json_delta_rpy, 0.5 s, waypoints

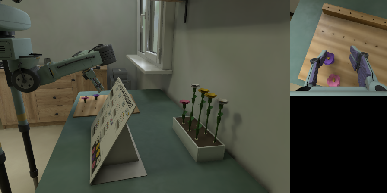R 519 396 107, 46 13 -88, 27 -96 0, 66. Base. Camera 566 -929 465, 20 93 -31, 98 -21 2

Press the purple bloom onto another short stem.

{"arm": {"position": {"x": -26.0, "y": 34.6, "z": -18.9}, "rotation": {"roll": 0.0, "pitch": 0.1, "yaw": 0.0}}, "base": {"forward": 0.0, "left": -0.1, "turn_left": 0.0}}
